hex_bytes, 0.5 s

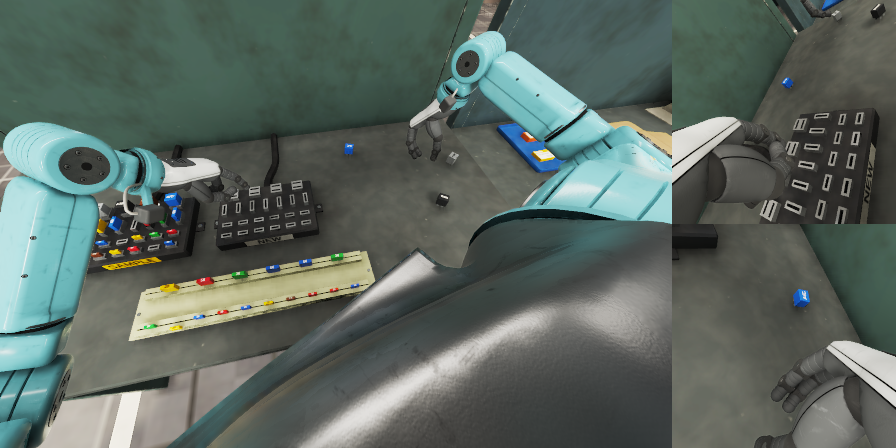R 236 401 478, 25 91 -33, -56 41 72, 35, tips 15 22 124, 24 72 126, 6 72 125. L -237 365 281, 0 100 0, -46 0 -89, 0, tips 33 -78 95, 29 -110 122, 6 -40 64. Base. Camera 528, 0 84 54, 100 0 0

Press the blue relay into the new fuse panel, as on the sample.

800800800800800800A2F800800800800800800800800800800800800800800800FFF8008008008008008008008008006F85808CE
